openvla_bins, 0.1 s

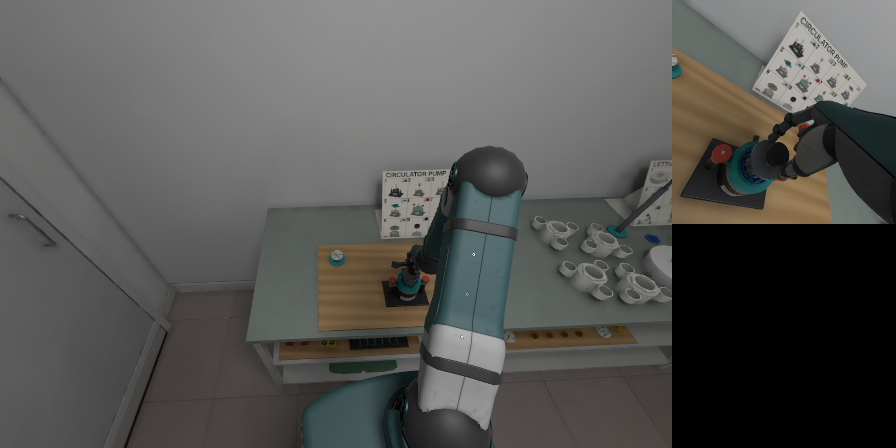R 262 152 960, 0 68 73, 26 -70 66, 8, tips -3 30 124, 33 62 125, 6 44 70. Camera 1739, 0 -68 -73

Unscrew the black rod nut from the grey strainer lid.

128 128 128 128 128 128 53 134 126 128 122 130 128 128 128 128
